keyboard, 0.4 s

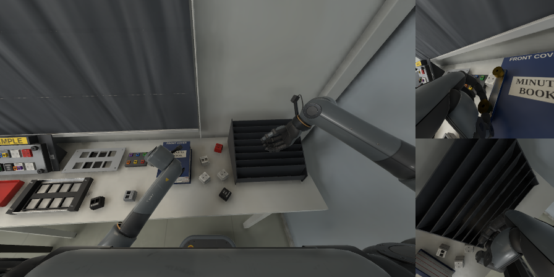R 249 470 374, -87 50 -3, 49 87 2, 13, tips 17 32 123, 25 62 125, 6 61 125, -14 62 121. L -241 621 347, 0 100 1, 78 0 -63, 9, tips 17 -27 108, 25 -61 109, 6 -44 69, -13 -40 61. Base. Head 0 50. Camera 722, 0 77 64, 100 0 0

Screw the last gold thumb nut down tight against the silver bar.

L> w1 e16 x9 middle 0 0 -4 ring 0 -1 -3
